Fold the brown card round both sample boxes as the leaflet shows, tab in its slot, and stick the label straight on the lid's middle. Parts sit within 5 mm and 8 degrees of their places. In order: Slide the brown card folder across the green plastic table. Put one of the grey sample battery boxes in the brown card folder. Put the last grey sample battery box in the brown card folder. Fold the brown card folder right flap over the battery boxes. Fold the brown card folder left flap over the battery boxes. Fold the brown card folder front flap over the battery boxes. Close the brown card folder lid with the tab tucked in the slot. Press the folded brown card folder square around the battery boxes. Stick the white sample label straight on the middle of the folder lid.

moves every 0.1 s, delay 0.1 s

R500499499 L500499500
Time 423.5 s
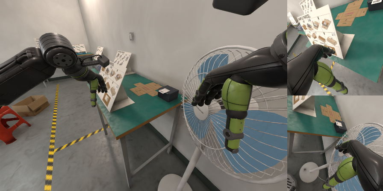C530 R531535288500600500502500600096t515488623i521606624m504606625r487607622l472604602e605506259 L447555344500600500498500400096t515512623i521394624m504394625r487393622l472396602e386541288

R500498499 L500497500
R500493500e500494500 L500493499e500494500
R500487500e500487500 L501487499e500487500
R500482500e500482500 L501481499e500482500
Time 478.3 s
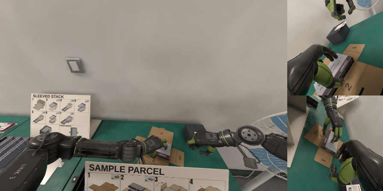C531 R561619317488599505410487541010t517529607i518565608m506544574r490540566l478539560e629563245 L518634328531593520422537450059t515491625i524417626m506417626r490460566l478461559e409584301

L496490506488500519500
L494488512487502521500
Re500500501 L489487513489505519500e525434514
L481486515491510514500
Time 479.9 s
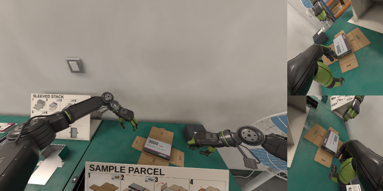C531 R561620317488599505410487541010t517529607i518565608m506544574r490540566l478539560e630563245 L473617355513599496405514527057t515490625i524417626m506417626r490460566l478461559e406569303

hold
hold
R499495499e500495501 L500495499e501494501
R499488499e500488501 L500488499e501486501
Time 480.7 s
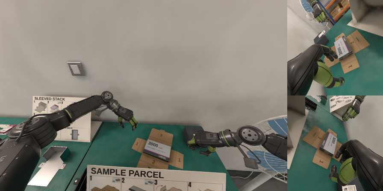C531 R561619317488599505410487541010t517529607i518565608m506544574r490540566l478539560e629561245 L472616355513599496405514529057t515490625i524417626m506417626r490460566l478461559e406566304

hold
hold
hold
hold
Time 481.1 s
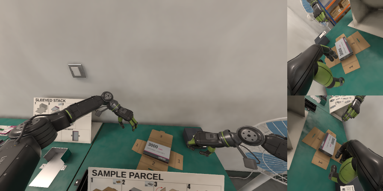C531 R561620317488599505410487541010t517529607i518565608m506544574r490540566l478539560e629563245 L472617355513599496405514529057t515490625i524417626m506417626r490460566l478461559e406568304

hold
Lt500502500i499496500m500505498
Lt499509501i496489501m499519489
Lt499517500i494482500m499532472
Lt500519498i494482498m500532461
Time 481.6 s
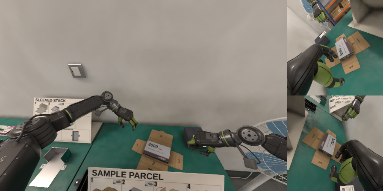C531 R561620317488599505410487541010t517529607i518565608m506544574r490540566l478539560e629563245 L472617355513599496405514529058t515490625i523415626m506420624r490460566l478461559e406568304

Lt501514497i495489497m502519463
Lt501507498
hold
Lt500501500m500500497
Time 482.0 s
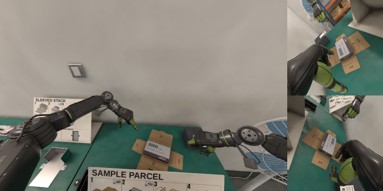C531 R561620317488599505410487541010t517529607i518565608m506544574r490540566l478539560e629563245 L472617355513599496405514529070t515511623i516396624m506457578r490460566l478461559e406568304

hold
Lm500500499
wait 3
R496509501500498500500 L502510498500501500500t500484501i500512501
R493520502500497500500 L506521496500502500500t500483500
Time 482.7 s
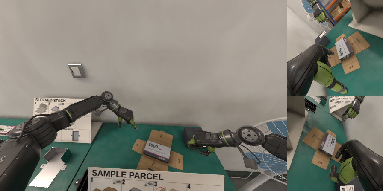C531 R561620317488599505409487540010t517529607i518565608m506544574r490540566l478539560e629563245 L472617355513599496405514529070t515512623i516396624m506457575r490460566l478461559e406568304

R491526503500497500500 L508527496500503500500t500485497i500512499
R491525504500497499500 L508525497501503500500t500490492i500511489
R491524503500497499500 L507525496501502501500t500489484i500513482
R491524503500497499500 L507524495501502501500t501490486i501510485
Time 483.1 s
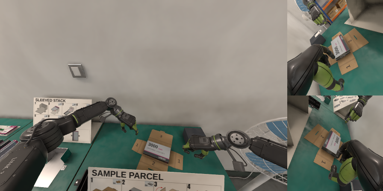C531 R557631319488599504407487536010t517529607i518565608m506544574r490540566l478539560e628566250 L476629353513599496406514533039t516491619i516416619m506457575r490460566l478461559e410573304

R491524502500497500500 L507525496501502500500t501489490i501509492
R491524503500497500500e493509516 L507525496500502500500t501490497i501510499e512511502
R491524503500497499500 L507525496500502500500t501488499i501511500e513510503
R491524503500497499500 L507525497500502500500t500499499i500501499m500500499e514511502
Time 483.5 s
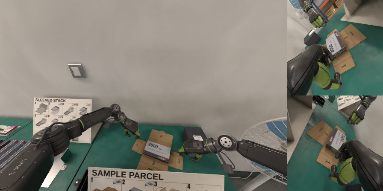C531 R554641320488599503406487532010t517529607i518565608m506544574r490540566l478539560e626571256 L479638352512599496407513535022t517479607i517428608m506457575r490460566l478461559e414579305

R495525501500498500500 L504525497t500502500i501504500
R498524500 L501524498500501499500t500501500i500502499
R499519499501500500500 L499520499t500500499i501507498m500500499r500500499l501500499
R499515499 L499515498t500498500i500502500m500500501r500500501l501500500
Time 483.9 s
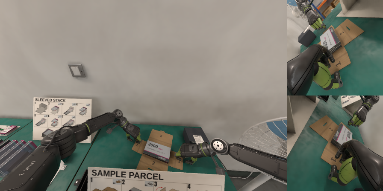C531 R552652321488599502405488529010t517529607i518565608m506544575r490540566l478539560e623576261 L481650352512599495408513537015t517476606i517434607m506457574r490460566l478461559e419584305

R499509499 L499509499m500500501r500500501
R500506499 L499506499t500495499i500503499m500500499r500500499l500500499
R500504499 L500502499t501496500i500499500m500499500r500500499l500500501
Lt500497499i500503499l500501500
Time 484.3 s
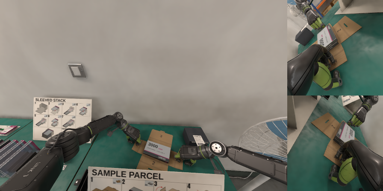C531 R552656321488599503405487529009t517530605i518565608m506544575r490540566l478539560e622578262 L481655352512599495408513537011t517473606i518437607m506457573r490460566l479461559e421587305

R499503499 Lt500499501i499498501m500500501r500500501l500500501
L499500500i500499501
Rt500498503 Lt500500501
R498503499 L500500499
R494502501i499500500 L504500498
R489501502t500498503 L508500496t500501501
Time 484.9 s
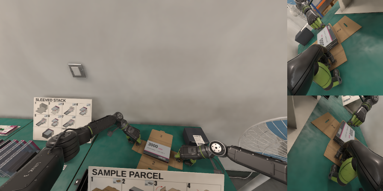C530 R552656321488599503405488529009t518530605i518565608m506544575r490540566l478539560e622578262 L481655352512599495408513537009t517471606i518435608m506457574r490460566l479461560e422587305

R487501503 L508500495500500500500
R490501502t500498502 L506499496
R492498500501499503500 L504496496499500498500
R493493500502499506500 L504491497498500494500
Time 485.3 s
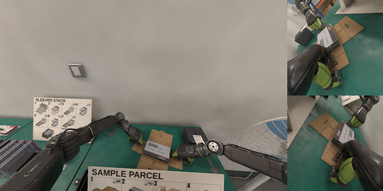C530 R550655323488599503405488529012t519527607i517565608m506544574r490540566l478539560e621578264 L483654351512599496408513537011t517472607i518435608m506457574r490460566l479461560e422587305

R492488500503500510500t498503499 L505486496496500490500
R491483501504500513500 L508482495495501488500t500496498
R487481503504500513500t498507496 L512482492495501487500t500495497
R485483504504500512500t498510495e498505499 L514485491496501488500t500494496e503503499
